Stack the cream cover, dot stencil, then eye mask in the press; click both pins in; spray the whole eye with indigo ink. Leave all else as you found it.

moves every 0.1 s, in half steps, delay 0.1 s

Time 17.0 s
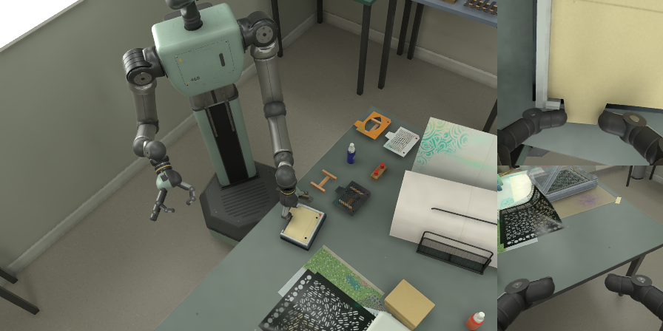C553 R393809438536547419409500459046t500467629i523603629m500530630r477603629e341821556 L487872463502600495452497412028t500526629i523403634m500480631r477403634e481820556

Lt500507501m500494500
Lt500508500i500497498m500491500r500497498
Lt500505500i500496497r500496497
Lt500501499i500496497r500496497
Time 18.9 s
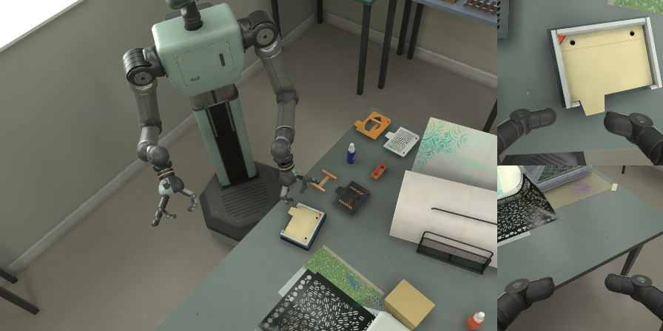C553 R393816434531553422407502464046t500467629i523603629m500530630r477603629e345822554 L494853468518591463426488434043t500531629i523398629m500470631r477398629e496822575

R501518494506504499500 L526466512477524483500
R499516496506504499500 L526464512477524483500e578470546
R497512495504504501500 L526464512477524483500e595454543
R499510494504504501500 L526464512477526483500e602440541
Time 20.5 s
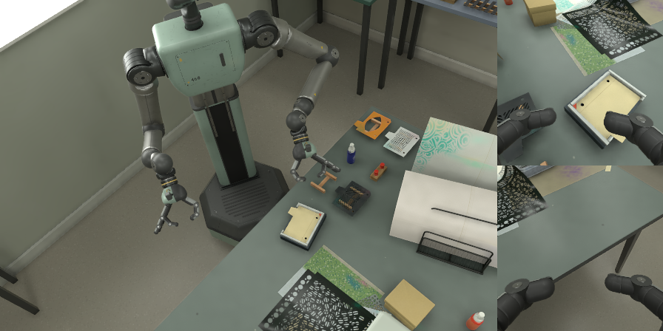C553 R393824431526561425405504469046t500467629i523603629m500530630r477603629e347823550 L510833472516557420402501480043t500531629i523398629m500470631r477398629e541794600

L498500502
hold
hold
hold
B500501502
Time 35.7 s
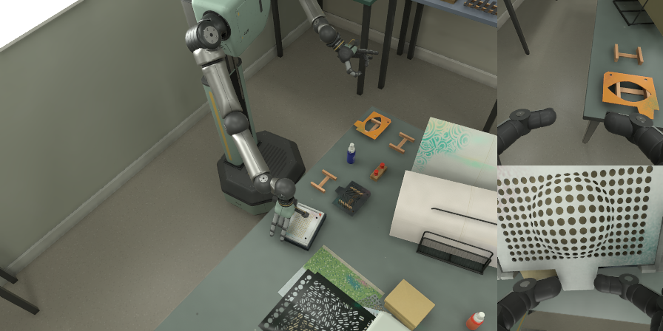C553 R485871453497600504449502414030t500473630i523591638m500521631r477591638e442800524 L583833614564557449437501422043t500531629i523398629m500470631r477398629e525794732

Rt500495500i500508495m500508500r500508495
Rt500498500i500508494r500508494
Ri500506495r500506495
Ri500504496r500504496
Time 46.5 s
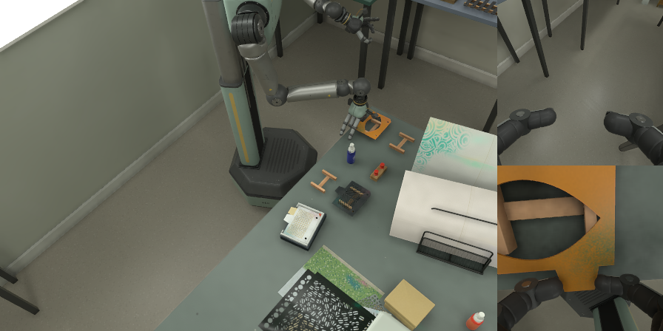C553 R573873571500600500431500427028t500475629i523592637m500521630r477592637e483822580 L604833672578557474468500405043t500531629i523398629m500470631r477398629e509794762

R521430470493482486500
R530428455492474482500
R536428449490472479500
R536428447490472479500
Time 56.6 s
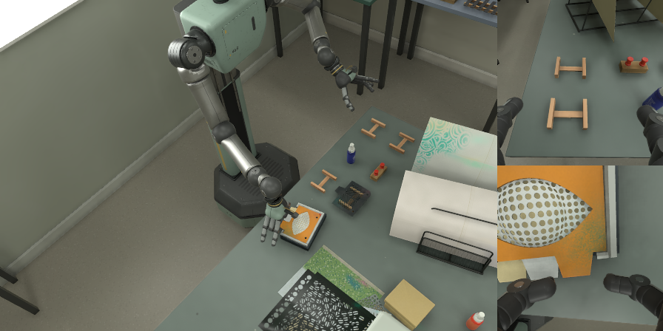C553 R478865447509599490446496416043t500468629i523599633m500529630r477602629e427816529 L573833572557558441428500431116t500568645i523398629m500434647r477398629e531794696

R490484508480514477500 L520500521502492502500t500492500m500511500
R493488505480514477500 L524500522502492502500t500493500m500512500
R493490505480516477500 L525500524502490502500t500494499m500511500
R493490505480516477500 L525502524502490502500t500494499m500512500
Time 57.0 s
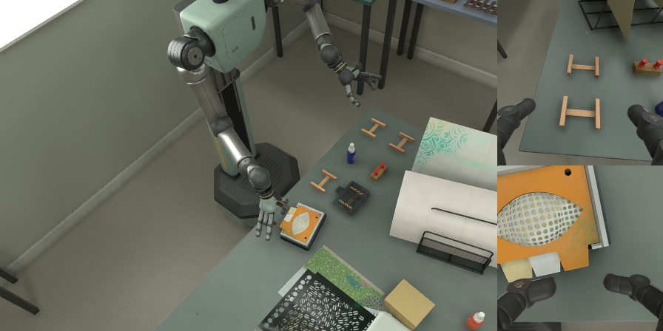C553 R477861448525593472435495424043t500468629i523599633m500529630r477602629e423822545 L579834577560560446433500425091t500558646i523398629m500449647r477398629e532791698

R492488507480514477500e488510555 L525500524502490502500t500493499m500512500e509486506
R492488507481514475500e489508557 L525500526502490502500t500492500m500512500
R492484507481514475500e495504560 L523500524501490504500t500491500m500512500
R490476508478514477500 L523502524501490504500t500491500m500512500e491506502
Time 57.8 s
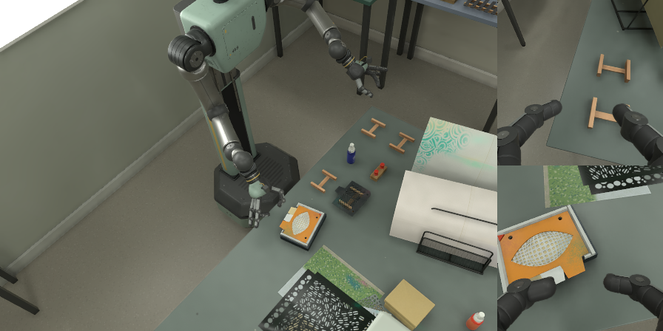C553 R472845452544568441421498439043t500468629i523599633m500529630r477602629e415824568 L590835587564563456444499417048t500541645i523398629m500476647r477398629e529792699

R480428516485502486500e466500523 L510500510500496502500t500489500e485516495
R485448513483506484500e471498530 L508500510500496502500t500488500m500502500e485516495
R492470508488504487500 Lt500488500e491512496
L500496502t500499499i500501501m500503499r500501501
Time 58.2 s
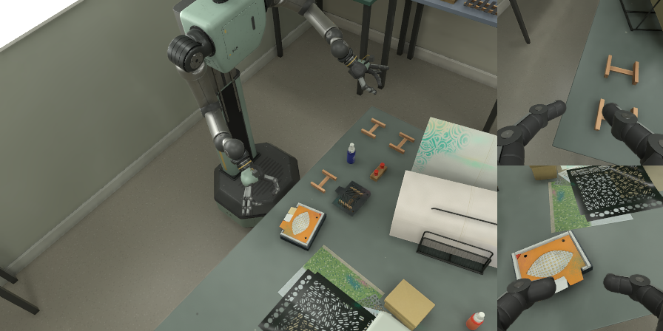C553 R469834455548558434419500441043t500468629i523599633m500529630r477602629e410823573 L592835589564564458446498416035t500531645i523398629m500478647r477398629e526795699

Lt500499500i500500499m500501500r500500499
Lt500497500m500499500
R496500499 L498498500t500497500i500501500m500501500r500501500
Li500501502r500501502
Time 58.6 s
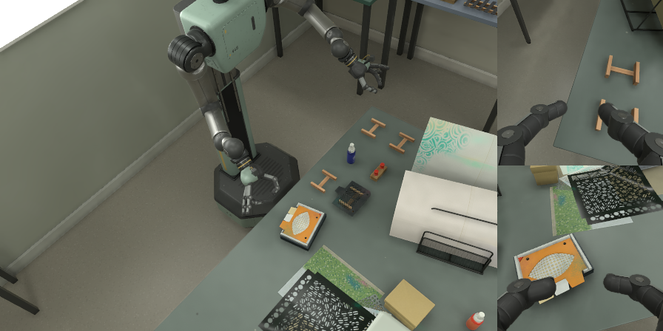C553 R470833455549557433419500441043t500468629i523599633m500529630r477602629e410823574 L592835589564564458446498416031t500527645i523399630m500479647r477399630e526795699

Lt500498500i500499500m500499500r500499500
L498496500t500498500m500499500
Lt500498500i500499499r500499499
hold
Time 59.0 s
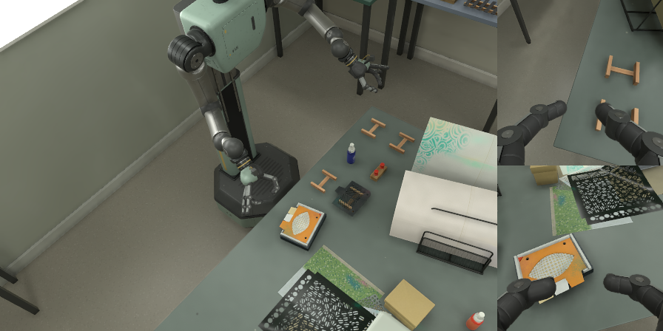C553 R469833455549557433419500441043t500468629i523599633m500529630r477602629e409823574 L592835589564564458446498416029t500525645i523397629m500478646r477397629e526795699

L496498499
hold
Re491500496
Re474502488
Re472502488
hold
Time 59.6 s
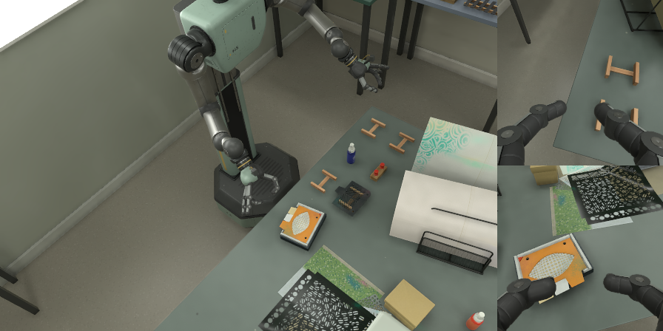C553 R470833455549557433419500441043t500468629i523599633m500529630r477602629e407824573 L592835589564564458446498416028t500524645i523397629m500478646r477397629e526795699

hold
hold
B500499500
B502495499
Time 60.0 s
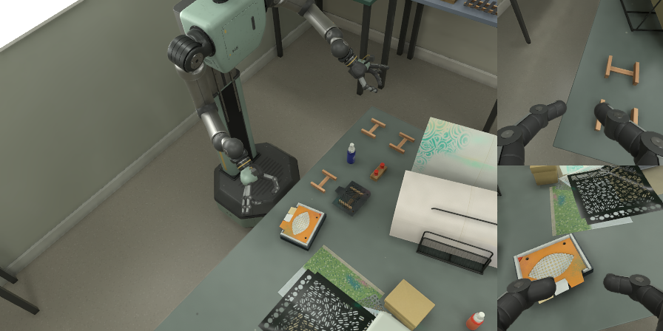C553 R469833455549557433419500441043t500468629i523599633m500529630r477602629e405824572 L592835589564564458446498416028t500524645i523397629m500478646r477397629e526795698

B506486498
B510476496
B514467494
B517459493
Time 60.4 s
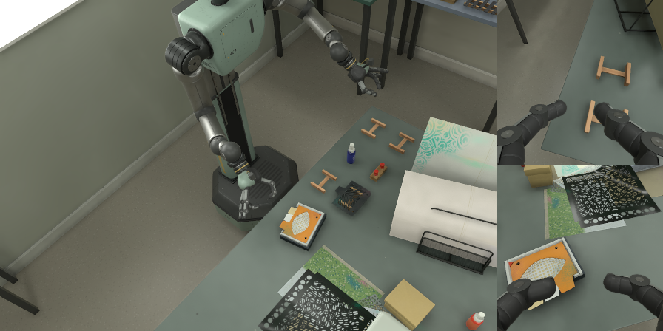C553 R466833448548557433419500442043t500468629i523599633m500529630r477602629e403824567 L589835581564564457446498416028t500524645i523397629m500478647r477397629e524795692

B520452492
B522447491
B524443491
B524441491
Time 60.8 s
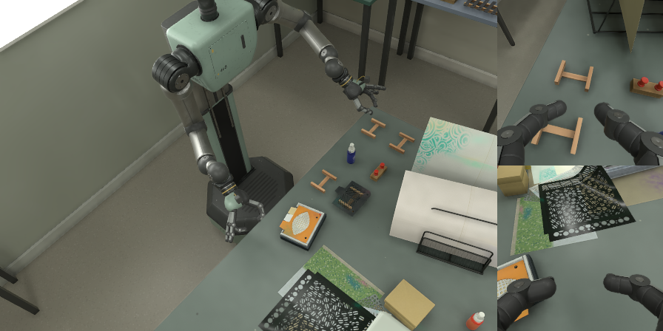C553 R453833424546557432417500444043t500468629i523599633m500529630r477602629e394824546 L580835554563564456443498418028t500524645i523397629m500478647r477397629e519795669

B525438490
B525438489
B525440490
B524444491
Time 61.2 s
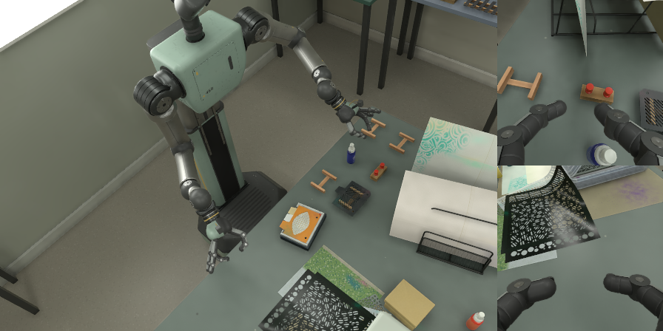C553 R434833392544557430415500447043t500468629i523599633m500529630r477602629e378824514 L566835518561564454441498420028t500524645i523397629m500478647r477397629e508795632

B522448491
B519453492
B516461493
B513469495
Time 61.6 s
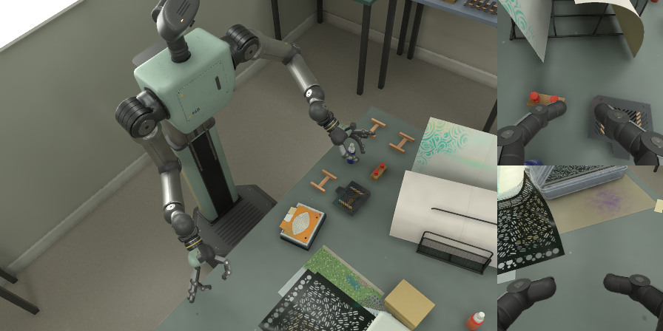C553 R421833371542557429414500449043t500468629i523599633m500529630r477602629e368824494 L555835493560564452439499421028t500524645i523397629m500478646r477397629e500795609

B510477496
B506486498
hold
hold
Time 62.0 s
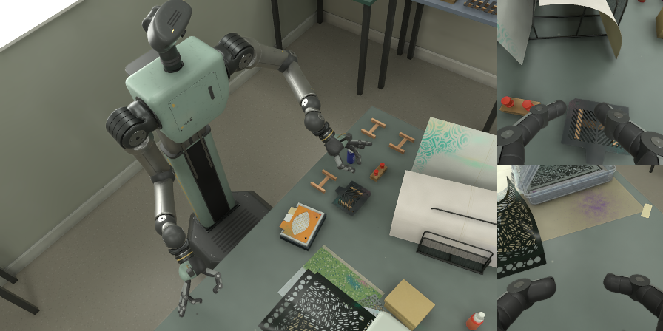C553 R416834364542557429414500449043t500468629i523599633m500529630r477602629e365824488 L552835485560564452438499421028t500524645i523397629m500478646r477397629e498795601

hold
hold
hold
hold
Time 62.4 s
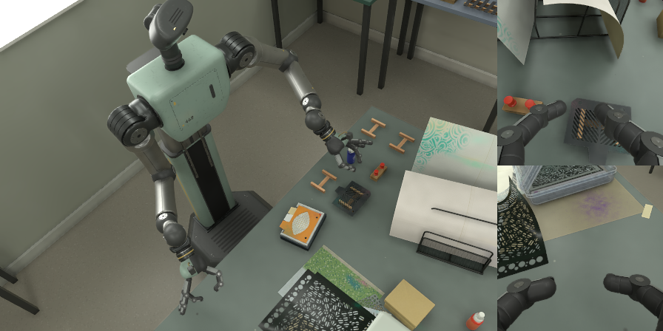C553 R417833365542557429414500450043t500468629i523599633m500529630r477602629e365824488 L553835486560564452438498421028t500524645i523397629m500478646r477397629e498795602

hold
hold
hold
hold
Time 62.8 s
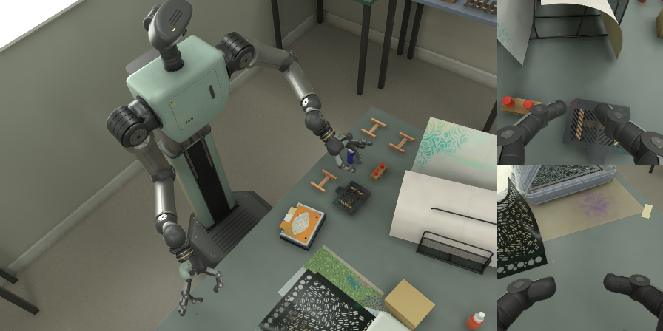C553 R417833365542557429414500449043t500468629i523599633m500529630r477602629e365824488 L552835486560564452438498421028t500524645i523397629m500478646r477397629e498795602

L516512512502496500500e479520493
L538526525503490503500e456542484
L551538538505484507500e455550474
L560544544508482512500e456554458
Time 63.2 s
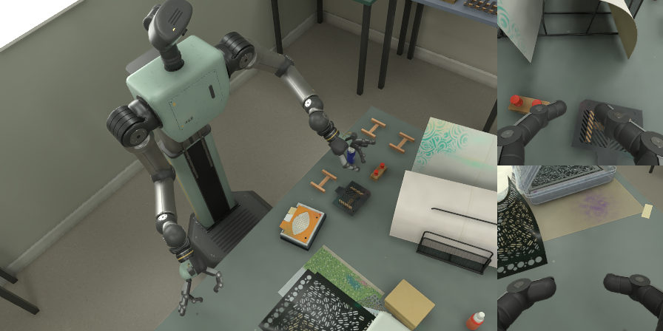C553 R417833365542557429414500449043t500468629i523599633m500529630r477602629e365824488 L560841491561567457444499417028t500524645i523397629m500478646r477397629e491802598

L560544542509480516500e457560433
L553542536510480521500e466560413
L537536527511480523500e477552399
L523526515513480525500e485542390
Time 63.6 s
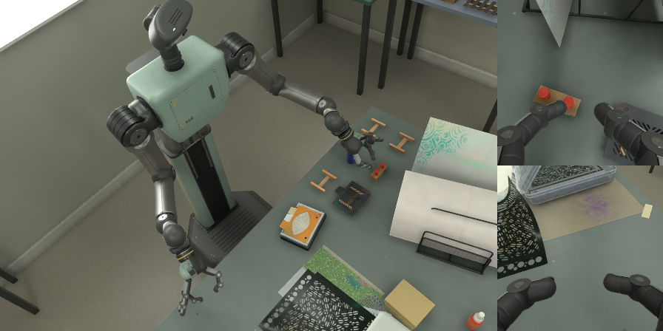C553 R417833365542557429414500449043t500468629i523599633m500529630r477602629e365824488 L571850498557576469455498411028t500524645i523397629m500478646r477397629e484812586

L513520507512482527500e491530383
L505514503510482527500e502518390
L502512500510482527500e510506400
L502510498510484527500
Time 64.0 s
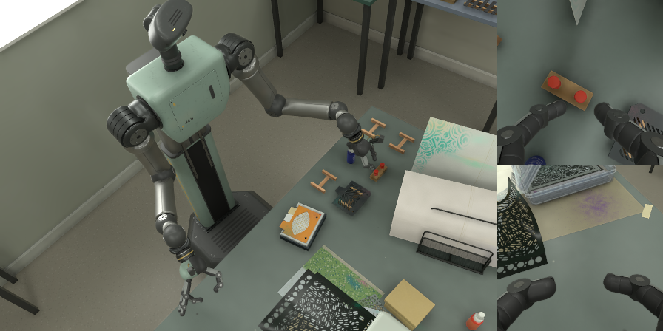C553 R417833365542557429414500449043t500468629i523599633m500529630r477602629e365824488 L574855500543589483468497405028t500524645i523397629m500478646r477397629e481819562

L500510498510484527500
L500510500511484525500
L498504500507490516500
hold
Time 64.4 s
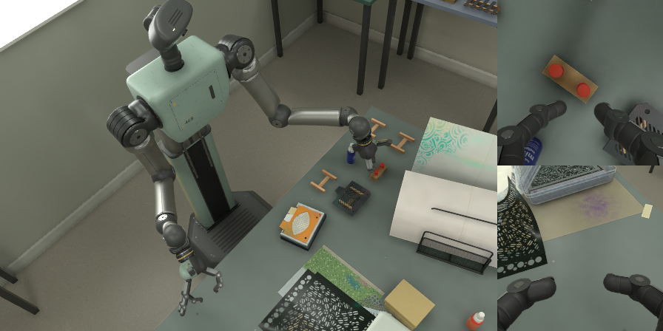C553 R417833365542557429414500449043t500468629i523599633m500529630r477602629e365824488 L574857500525597494479500402028t500524645i523397629m500478646r477397629e486817543

hold
hold
L509518498
L516538493
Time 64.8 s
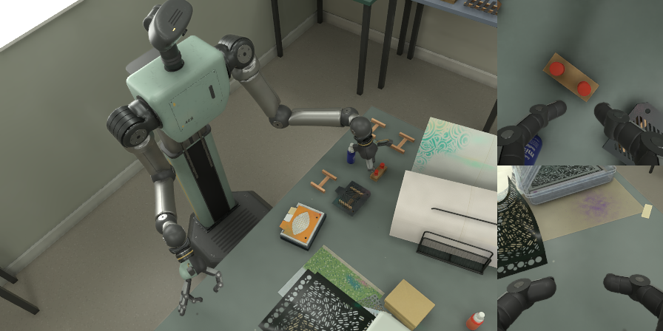C553 R417833365542557429414500450043t500468629i523599633m500529630r477602629e365824488 L575859499525597494480500402028t500524645i523397629m500478646r477397629e487817544

L515540497502500498500
L511532498
L506522499
L502514500
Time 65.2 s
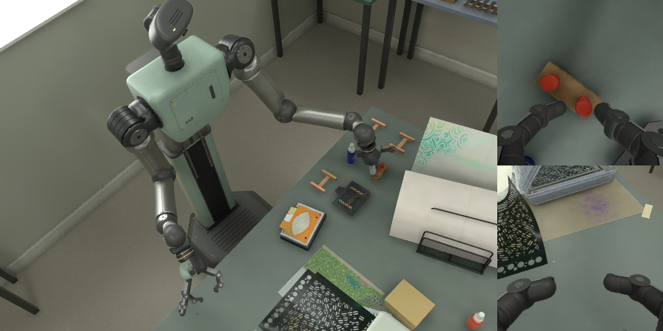C553 R417833365542557429414500449043t500468629i523599633m500529630r477602629e365824488 L578867498526597496479501402028t500524645i523397629m500478646r477397629e491815549

L500506502
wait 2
Lt500498500m500501500
Lt500495500m500505500
Lt500492500m500508500
Lt500495500m500504500
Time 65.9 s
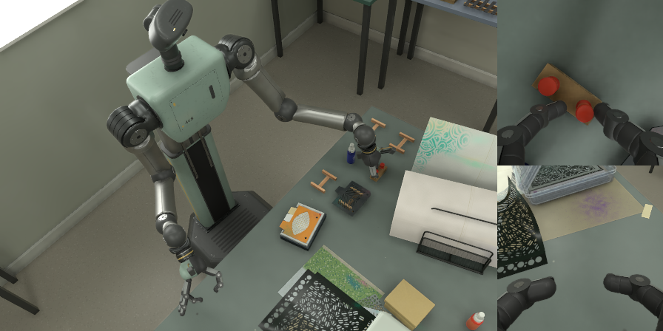C553 R417833365542557429414500449043t500468629i523599633m500529630r477602629e365824488 L578868499526596495480501402023t500522645i523397629m500480647r477397629e492815550

Lt500496499i500502502m500506498r500502502
Lt500499500i500500501m500501500r500500501
Lt500496500m500504500
hold
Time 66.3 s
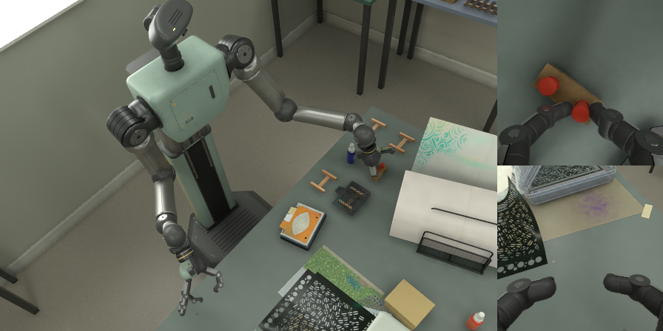C553 R417833365542557429414500449043t500468629i523599633m500529630r477602629e365824488 L578868499526596495480501402014t500517645i523398629m500485646r477398629e492815550

Lt500496500m500504500
Lt500498499m500504498
Lt500494497i500502502m500509496r500502502
Lt500492496i500506505m500513494r500506505
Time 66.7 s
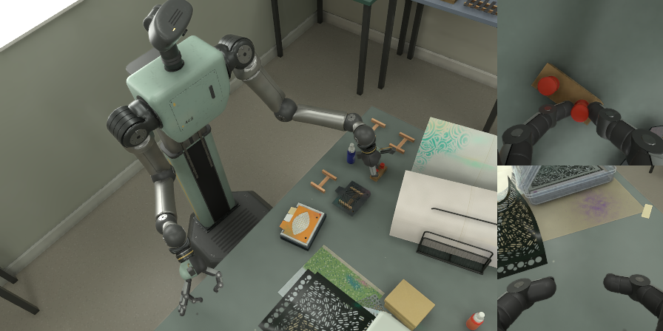C553 R417833365542557429414500449043t500468629i523599633m500529630r477602629e365824488 L578868498526596495479501402011t500516645i523399631m500487646r477399631e492815550

Lt500491496i500508506r500508506
Lt500491496i500508506m500512495r500508506
Lt500491497i500506505r500506505
Li500507504r500507504
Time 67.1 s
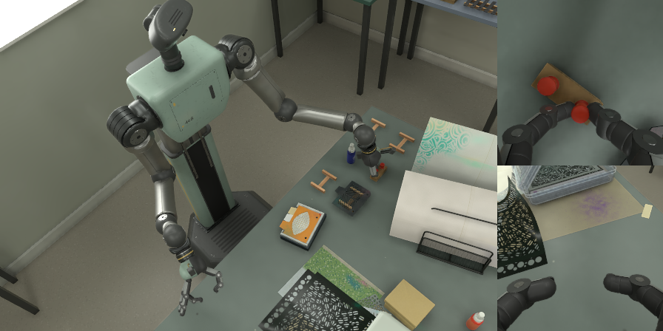C553 R417833365542557429414500449043t500468629i523599633m500529630r477602629e365824488 L578868498526596495479501402009t500515644i523406637m500488646r477406637e492815550

hold
L498492500i500502501r500502501
L496462499498502500500
L493434494498504498500
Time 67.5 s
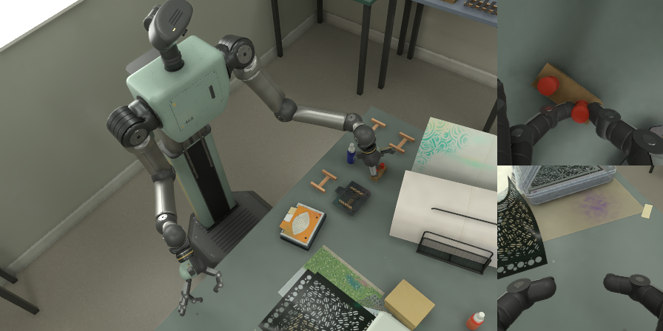C553 R417833365542557429414500449043t500468629i523599633m500529630r477602629e365824488 L578868498526596495480501402009t500515644i523416643m500488646r477416643e491815550

L473434482496514491500
L454446467492524482500
L443458461491528477500e453520516
L442466458490530479500e459516526
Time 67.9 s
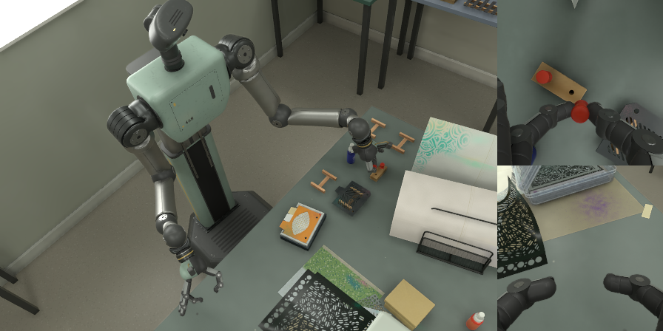C553 R417833365542557429414500449043t500468629i523599633m500529630r477602629e365824488 L573855494532594489470499405009t500515644i523416643m500488646r477416643e484818546

L438474456490530481500e462514535
L435480451487530483500e469512546
L430484446487532483500
L423488442487532485500
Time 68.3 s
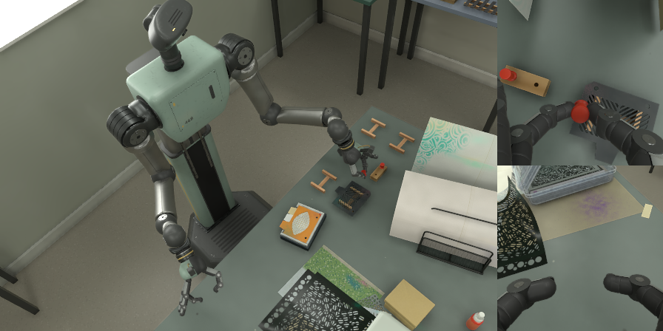C553 R417833365542557429414500449043t500468629i523599633m500529630r477602629e365824488 L560848484542587473449498414009t500515644i523416643m500488646r477416643e476821554

L419492439487532485500e504492575
L418496437488532487500e517486571
L416500436488532489500e520484556
L416502434490530490500e519486537
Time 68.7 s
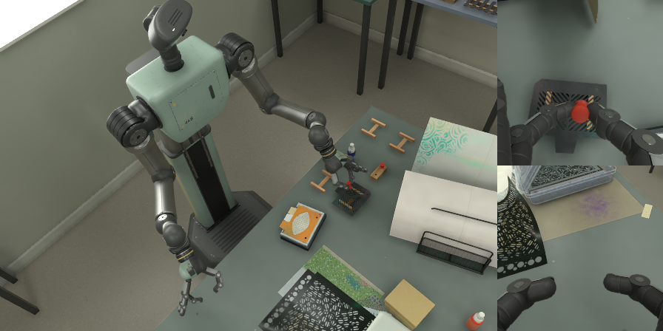C553 R417833365542557429414500449043t500468629i523599633m500529630r477602629e365824488 L542846470542579455429498429009t500515644i523416643m500488646r477416643e476820569

L416504434493528492500e514492511
L417506432497528495500e511500486
L419510433506526501500e502510455
L420516435515520507500
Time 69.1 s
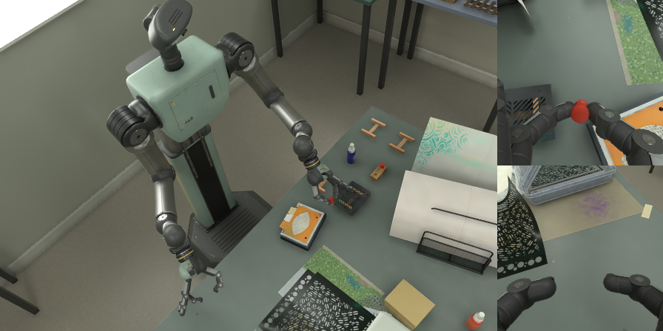C553 R417833365542557429414500450043t500468629i523599633m500529630r477602629e365824488 L521848453534575443414499449009t500515644i523416643m500488646r477416643e479819570

L431520442522514511500
L439522450530510515500
L450520458533504516500
L456520466533502516500
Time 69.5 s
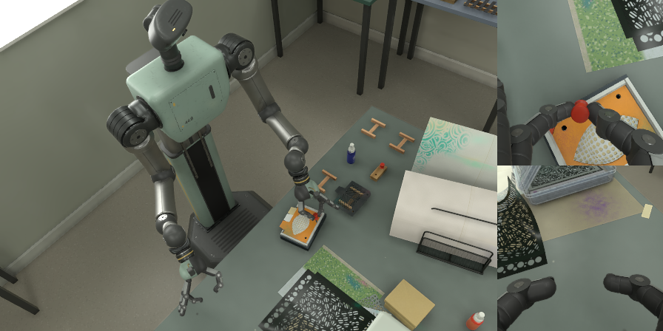C553 R417833365542557429414500450043t500468629i523599633m500529630r477602629e365824488 L508852442523585452410500457009t500515644i523416643m500488646r477416643e472822552

L464520469531502515500
L467518472530502515500
L481508485519502508500
hold
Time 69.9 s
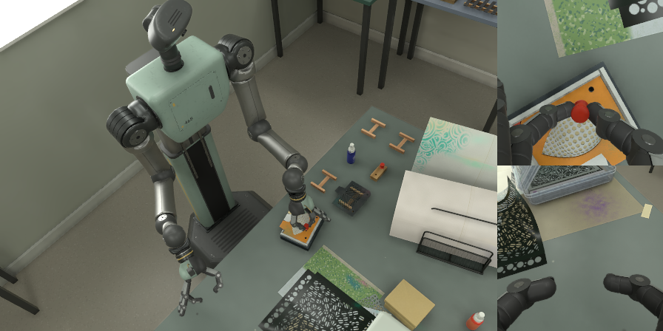C553 R417833365542557429414500450043t500468629i523599633m500529630r477602629e365824488 L499857435512596474409500459009t500515644i523416643m500488646r477416643e463820529

hold
hold
L500500502
L498500491503500497500
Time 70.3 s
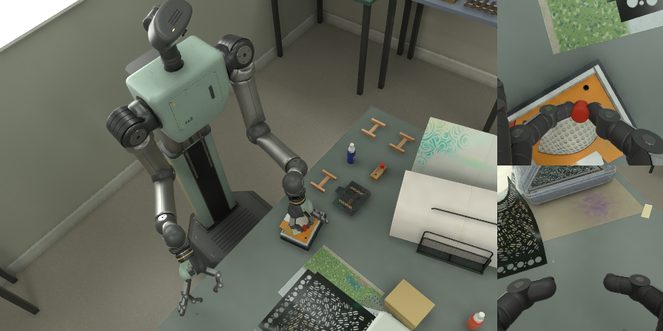C553 R417833365542557429414500449043t500468629i523599633m500529630r477602629e365824488 L499857435511597477409500459009t500515644i523416643m500488646r477416643e462819527

L498502473508500490500
L500508471509498488500
L503514486
L500516500500500498500
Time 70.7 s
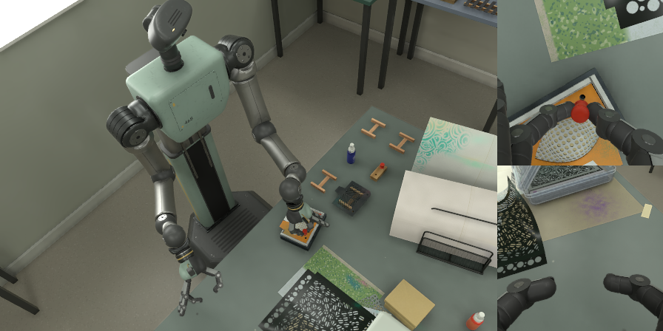C553 R417833365542557429414500450043t500468629i523599633m500529630r477602629e365824488 L498858430517597481409508459009t500515644i523416643m500488646r477416643e470817524

L499514504
L500514502
L500516502
L500518502
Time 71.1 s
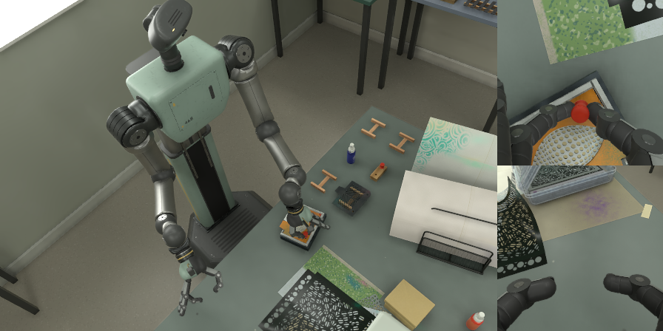C553 R417833365542557429414500449043t500468629i523599633m500529630r477602629e365824488 L498862430517597482409509459009t500515644i523416643m500488646r477416643e472817525

L499524504
L501524506
hold
hold
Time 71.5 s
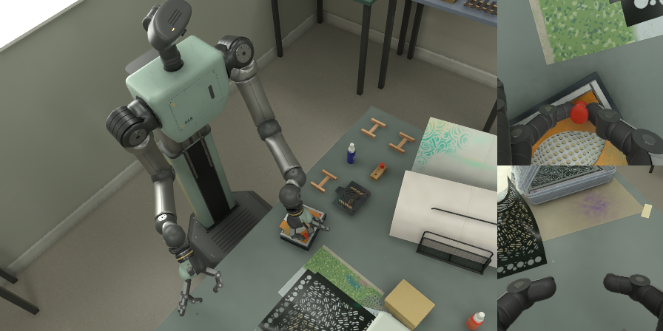C553 R417833365542557429414500450043t500468629i523599633m500529630r477602629e365824488 L498864429518597481409508459009t500514644i523416643m500488645r477416643e474817526

L499520506t500490496m500515494
L496528507t500484493m500524489
L495532511t500484493m500526487
L497536512
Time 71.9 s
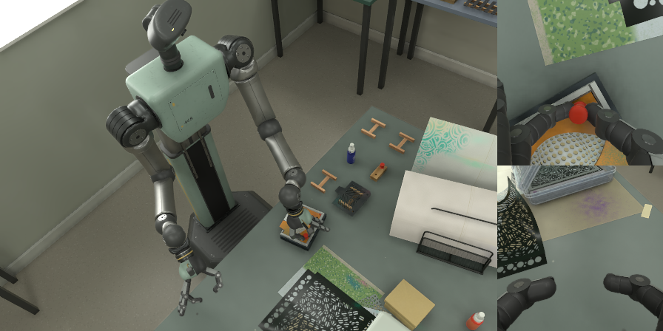C553 R417833365542557429414500449043t500468629i523599633m500529630r477602629e365824488 L498865429518596480409508459008t500513643i523416643m500487645r477416643e475817527

L499536512
hold
hold
L500514510t500493498i500498499m500514495r500498499
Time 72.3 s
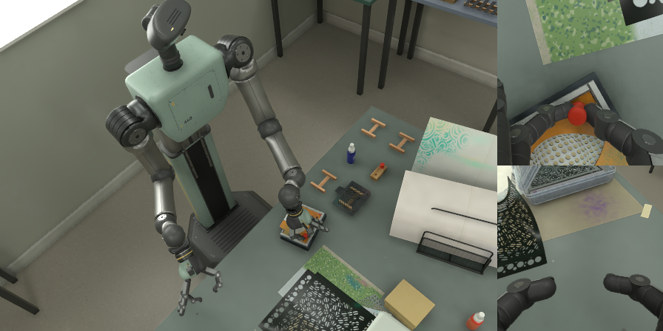C553 R416833365542557429414500449043t500468629i523599633m500529630r477602629e365824488 L498866429518596480409508459007t500511642i523416643m500487645r477416643e475817527

L500500508t500501500i500499500m500501500r500499500
L499498504m500499500
L499498504t500500499
L499496506t500500499i500501500m500499500r500501500
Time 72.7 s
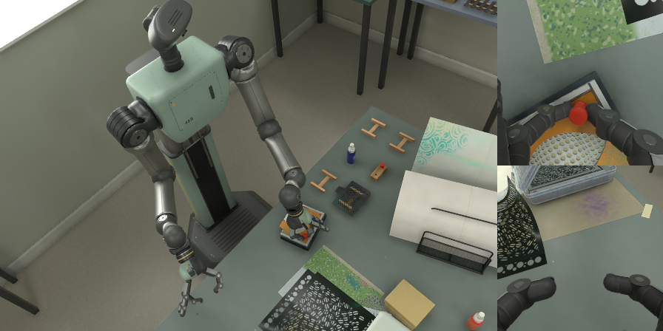C553 R417833364542557429414500449043t500468629i523599633m500529630r477602629e365824488 L498866430517597481409508459010t500514643i523415643m500486645r477415643e474817527

L499496504t500501500i500499500m500499500r500499500
Lt500503500i500498499m500497500r500498499
Lt500503500i500496498r500496498
Li500499499m500498500r500499499
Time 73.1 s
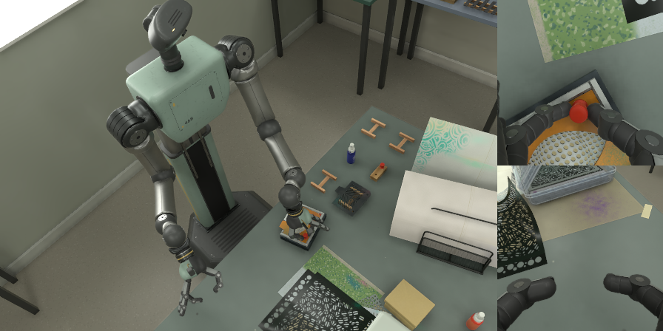C553 R417833365542557429414500449043t500468629i523599633m500529630r477602629e365824488 L498865430517597482409509459016t500516643i523413641m500483645r477413641e474817527

Lt500503501i500493496m500498501r500493496
L500494502t500503501i500492494m500498501r500492494
L498478502496500501500t500504502i500489492r500489492
L497462503489500502500i500489492r500489492
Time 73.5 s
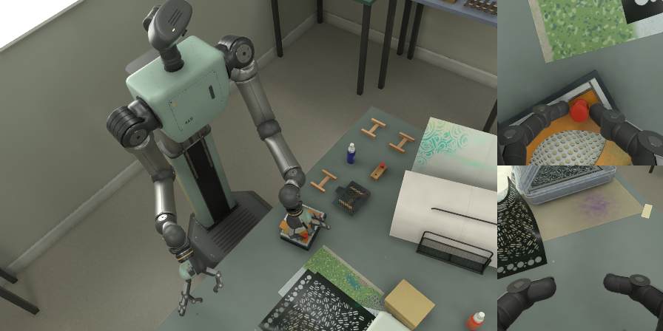C553 R417833365542557429414500449043t500468629i523599633m500529630r477602629e365824488 L498864430517597481409508459020t500519644i523408637m500481646r477408637e473817527

L503460507477500501500m500499500
L510468512467500501500i500495496r500495496e497516551
L522484519463500502500t500501500i500498498r500498498e508514567
L532496521464500504500e514510575
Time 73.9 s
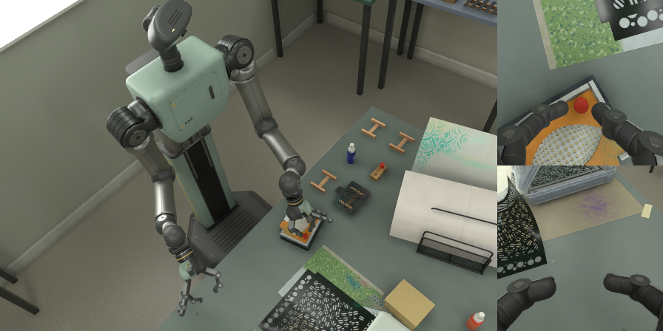C553 R417833365542557429414500449043t500468629i523599633m500529630r477602629e365824488 L499857431516592463409499458023t500521645i523399631m500480646r477399631e470820533

L523508515477500503500i500498498e517504555
L511516506490500500500i500497497
L500518500
L498516500
